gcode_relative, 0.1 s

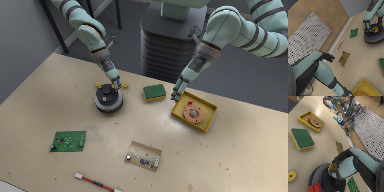R 512 -122 863, -1 0 -100, 64 77 -1, 17, tips 12 25 104, 18 54 105, 4 56 105. L 514 132 953, 1 0 -100, -93 35 -1, 81, tips 13 16 100, 18 -95 101, 3 -95 102. Base. Camera 851 103 1353, -54 -17 -82, -32 95 2

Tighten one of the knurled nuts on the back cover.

T1 G91 G1 X0.5 Y0.3 Z-0.1 A-0.1 B-0.1 C-9.4 S2.2
T1 M100 (middle) 0.3 -0.9 -0.4
T2 G91 G1 X0.3 Y-0.1 Z-0.2 A0.0 B0.0 C0.0 S80.5
